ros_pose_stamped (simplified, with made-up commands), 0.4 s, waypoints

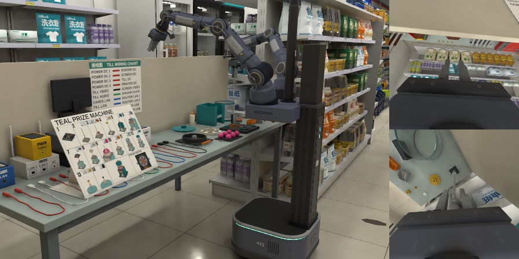R 552 -426 300, 0 0 -100, 86 -50 0, 28. L 702 352 499, 56 0 -83, 1 100 0, 20. Base. Camera -765 2068 518, 54 -81 -22, -83 -56 1
right_pose: {position: {x: 0.5524, y: -0.4257, z: 0.2995}, orientation: {x: -0.867, y: -0.498, z: 0.000, w: 0.002}}
right_gripper: {position: 0.0277}
left_pose: {position: {x: 0.7020, y: 0.3519, z: 0.4991}, orientation: {x: 0.004, y: 0.957, z: -0.001, w: 0.291}}
left_gripper: {position: 0.0205}
base: {forward: 0.0000, left: 0.0000, turn_left: 0.000}

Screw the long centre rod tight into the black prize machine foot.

right_pose: {position: {x: 0.5519, y: -0.4256, z: 0.2955}, orientation: {x: -0.867, y: -0.498, z: -0.001, w: -0.001}}
left_pose: {position: {x: 0.7018, y: 0.3521, z: 0.4992}, orientation: {x: 0.003, y: 0.957, z: -0.001, w: 0.291}}
base: {forward: 0.0001, left: 0.0000, turn_left: 0.000}
